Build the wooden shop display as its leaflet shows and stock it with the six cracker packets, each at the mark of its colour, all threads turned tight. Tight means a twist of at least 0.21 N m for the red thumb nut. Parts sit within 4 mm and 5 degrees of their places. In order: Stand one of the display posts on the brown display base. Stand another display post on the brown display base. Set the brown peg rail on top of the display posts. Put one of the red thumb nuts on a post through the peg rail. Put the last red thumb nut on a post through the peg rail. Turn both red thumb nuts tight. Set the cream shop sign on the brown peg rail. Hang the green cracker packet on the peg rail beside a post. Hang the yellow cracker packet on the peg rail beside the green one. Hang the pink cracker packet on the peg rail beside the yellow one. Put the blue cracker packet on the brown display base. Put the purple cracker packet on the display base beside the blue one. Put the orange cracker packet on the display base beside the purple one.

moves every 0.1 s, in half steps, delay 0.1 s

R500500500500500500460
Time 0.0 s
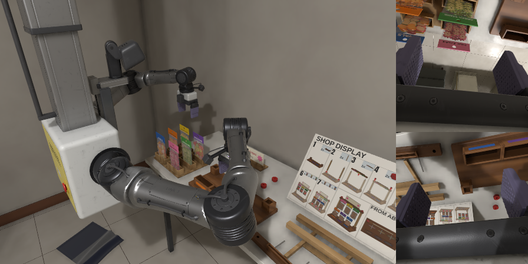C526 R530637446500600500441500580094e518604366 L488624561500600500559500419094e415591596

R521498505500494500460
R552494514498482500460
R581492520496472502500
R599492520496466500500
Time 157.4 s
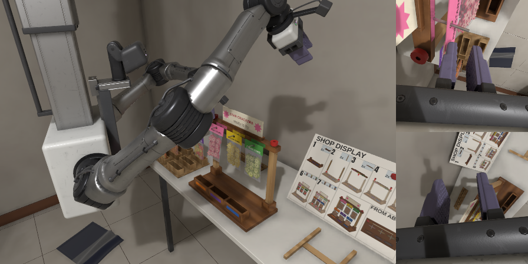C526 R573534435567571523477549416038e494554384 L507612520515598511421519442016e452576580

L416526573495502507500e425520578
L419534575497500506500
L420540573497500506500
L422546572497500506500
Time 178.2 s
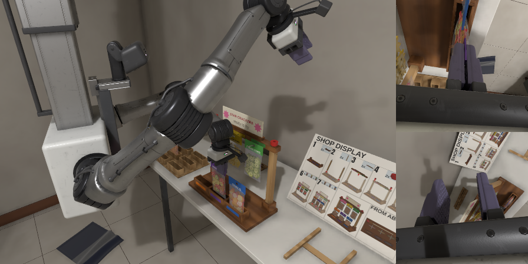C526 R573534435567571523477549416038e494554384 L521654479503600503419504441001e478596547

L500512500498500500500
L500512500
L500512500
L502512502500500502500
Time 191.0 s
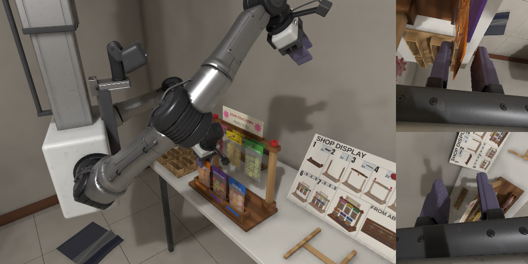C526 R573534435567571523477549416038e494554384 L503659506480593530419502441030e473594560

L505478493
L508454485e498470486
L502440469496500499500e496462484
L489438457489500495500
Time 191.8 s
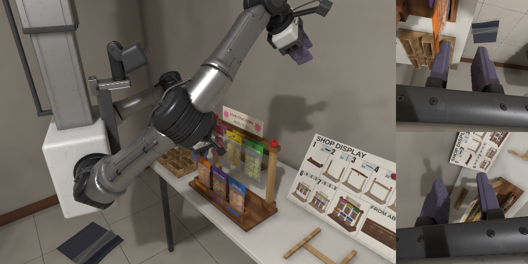C526 R573534435567571523477549416038e494554384 L497646493486597518419500441030e471587559

L418514442478498487500
L423516449482498488500
L440514459489498491500
L458510471493498495500
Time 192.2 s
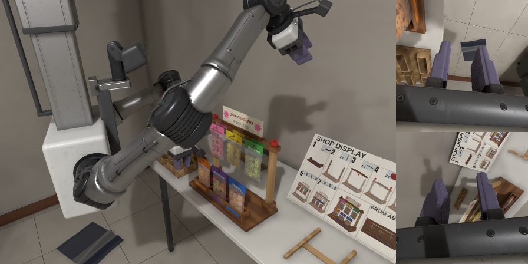C526 R573534435567571523477549416038e494554384 L479648480498600502419500441030e471586559

L476506483
L485502492498500500500
L494502497
L498500498
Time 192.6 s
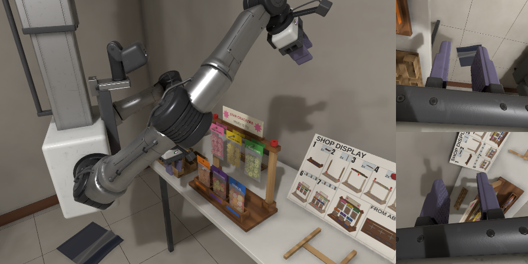C526 R573534435567571523477549416038e494554384 L474649477499600500420500440030e472586557

hold
L500500500
L502498500500500500488
L522484501502502498500
L551464502505502493500
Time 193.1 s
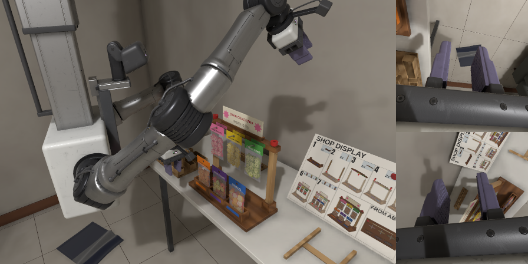C526 R573534435567571523477549416038e494554384 L474649477499600500420500440030e471585557

L575448503507502491500e492468487
L589442503509502491500
L595440504509502491500
L596440506507502491500
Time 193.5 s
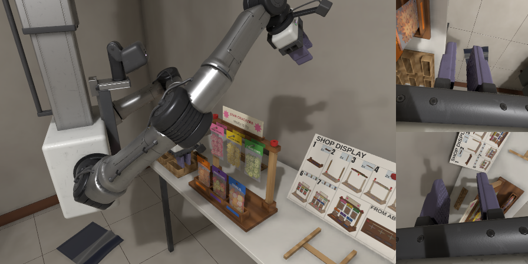C526 R573534435567571523477549416038e494554384 L490638478505600505419507442018e471580554

L596440506507502491500
L598442508507502491500e502480469
L600444508505500491500e504482465
L600448510505500489500e505486463
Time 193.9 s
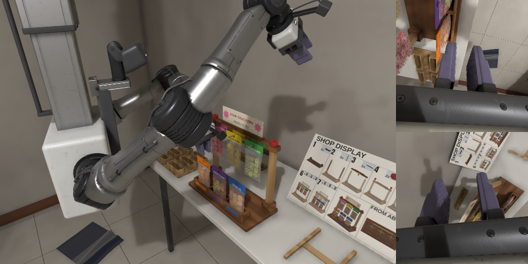C526 R573534435567571523477549416038e494554384 L510626479510599510419514444018e471576548

L602452511507500489500e509494459
L604458511507500489500e512498450
L604468511506498487500e513502446
L600480510508498485500
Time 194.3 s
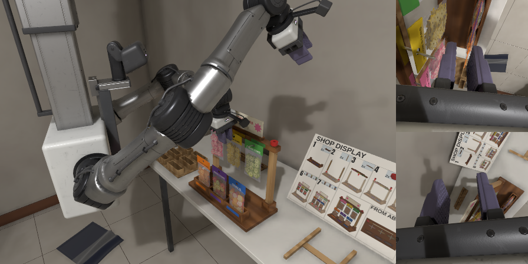C526 R573534435567571523477549416038e494554384 L528618481516598513420520444018e473575541

L580494508508498485500
L555508505506498487500
L533514504
L521512503503500494500
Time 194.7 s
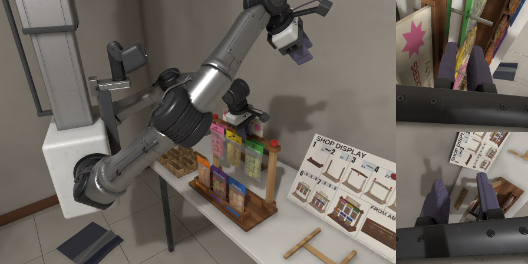C526 R573534435567571523477549416038e494554384 L545616482525595518423531444018e476578531

L510506501501500496500
hold
hold
hold
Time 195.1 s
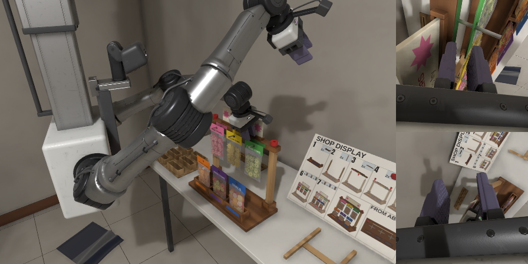C526 R573534435567571523477549416038e494554384 L547617483526595519424532444018e476579531

L500516500
L500530498
L500538498
L500532500
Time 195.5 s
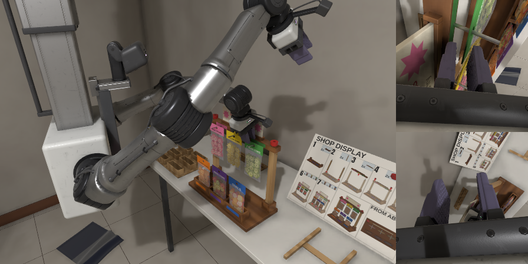C526 R573534435567571523477549416038e494554384 L547622482526595519424532444018e477581531

L500526500
L500518500500498500500e500500500
Le500496498
hold
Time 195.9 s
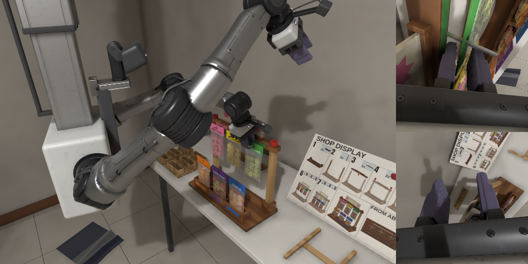C526 R573534435567571523477549416038e494554384 L547626482526595519424533443018e477582532

hold
hold
L500500500500500500482
hold
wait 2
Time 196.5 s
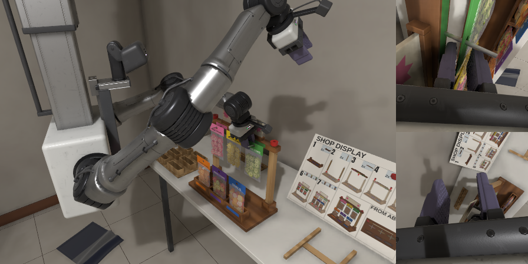C526 R573534435567571523477549416038e494554384 L547626482526595519424532443014e477582532

hold
hold
hold
hold
hold
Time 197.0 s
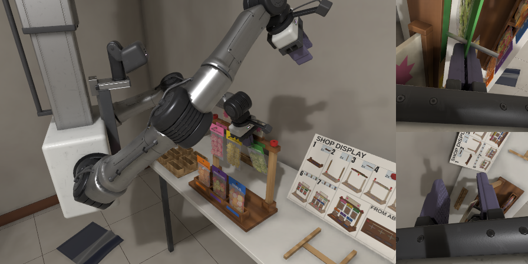C526 R573534435567571523477549416038e494553384 L547626482526595519424533443001e477582532

L498502498498502502500
L498502498497502504500
L498502498497500506500
L498500498497500506500
L496500499497500506500
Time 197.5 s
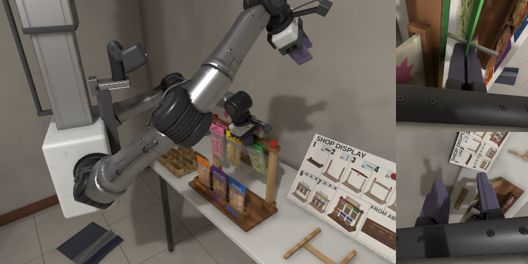C526 R573534435567571523477549416038e494553384 L547626482524595517423530443001e477582532

L496500499497500506500
L498500498497500504500
hold
hold
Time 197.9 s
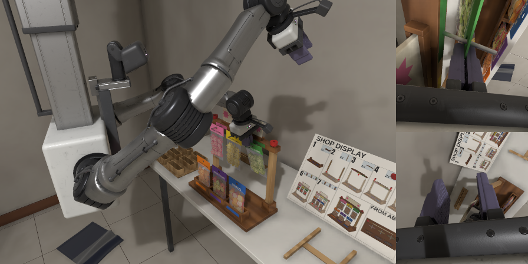C526 R573534435567571523477549416038e494553384 L546625482520597515422525443001e478583532

L500498500502500504500
L498496498505498505500
L498496498505498505500
L500496500504498503500
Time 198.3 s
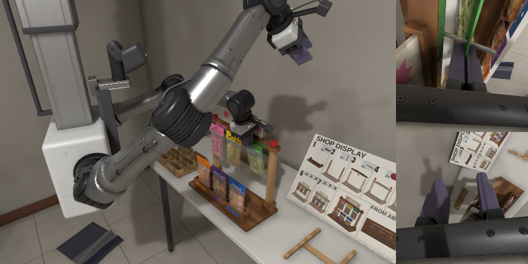C526 R573534435567571523477549416038e494553384 L546625481517597517422524442001e478583529

L500498502
L500500498
hold
hold
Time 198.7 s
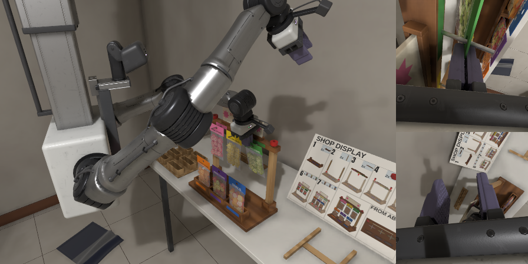C526 R573534435567571523477549416038e494553384 L546625481516597518422524442001e478583528

L500500500
hold
hold
L500500500500500500529
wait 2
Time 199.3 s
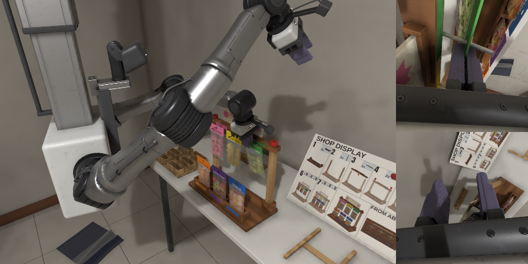C526 R573534435567571523477549416038e494553384 L546625481516597518422524442004e478583528

hold
hold
hold
hold
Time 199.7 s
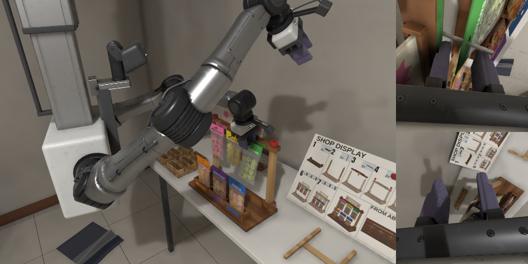C526 R573534435567571523477549416038e494553384 L546625481516597518422524442030e478583528

hold
L498486498
L493458493
L484430484
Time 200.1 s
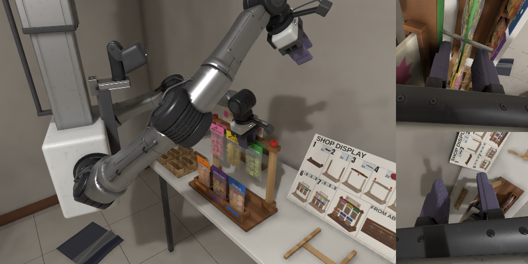C526 R573534435567571523477549416038e494554384 L545623481516597518422524442030e478583528

L473414477
L462406471500502500500e477446479
L457404465e473444475
L453404464e472446471
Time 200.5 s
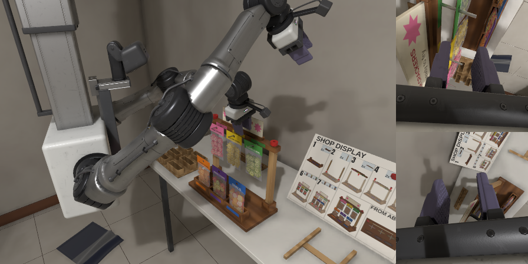C526 R573534435567571523477549416038e494554384 L539605476516597518421524443030e475575525

L453408464e472452469
L458420469
L469440478
L480462486500498500500
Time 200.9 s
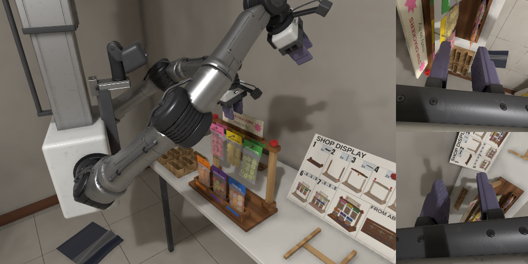C526 R573534435567571523477549416038e494554384 L530588469516597518421524443030e469565519

L487476492
L494486497
hold
L500500500
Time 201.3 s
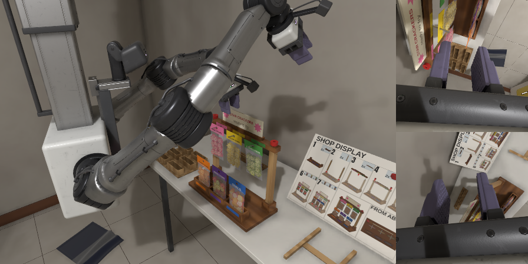C526 R573534435567571523477549416038e494554384 L528583468516597518422524442030e467562517

hold
hold
hold
hold
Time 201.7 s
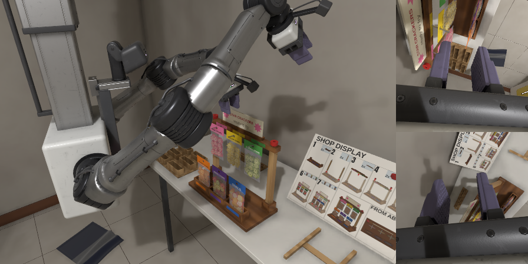C526 R573534435567571523477549416038e494554384 L528583468516597518422524442030e467562517

hold
hold
hold
hold
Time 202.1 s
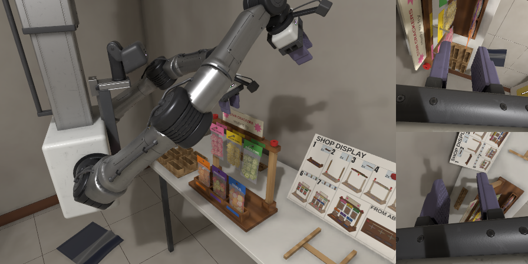C526 R573534435567571523477549416038e494554384 L528583468516597518422524442030e467562517

hold
hold
hold
hold
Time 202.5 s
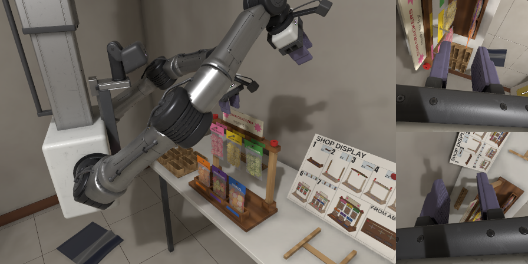C526 R573534435567571523477549416038e494554384 L528583468516597518422524442030e467562517

hold
hold
hold
hold
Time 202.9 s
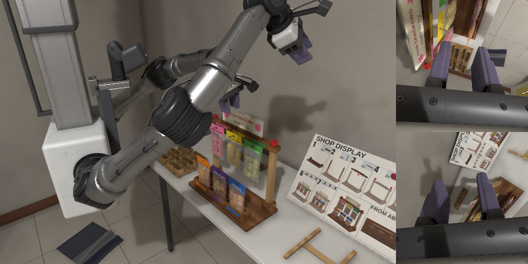C526 R573534435567571523477549416038e494554384 L528583468516597518422524442030e467562517

hold
hold
hold
hold
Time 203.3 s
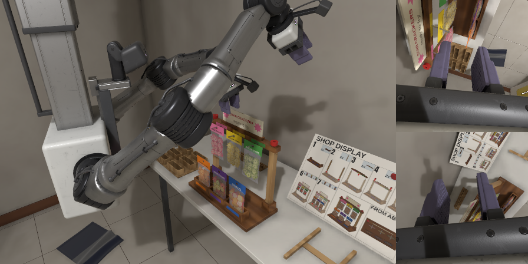C526 R573534435567571523477549416038e494554384 L528583468516597518422524442030e467562517

hold
hold
hold
hold
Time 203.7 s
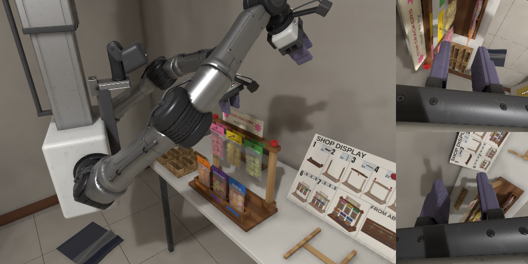C526 R573534435567571523477549416038e494554384 L528583468516597518422524442030e467562517

hold
hold
hold
hold
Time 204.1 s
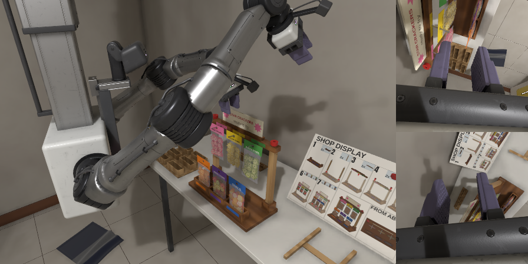C526 R573534435567571523477549416038e494554384 L528583468516597518422524442030e467562517

hold
hold
hold
hold
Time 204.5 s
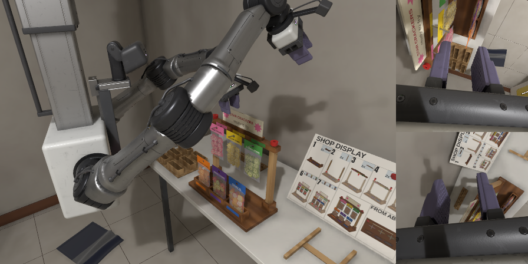C526 R573534435567571523477549416038e494554384 L528583468516597518422524442030e467562517

hold
hold
hold
hold
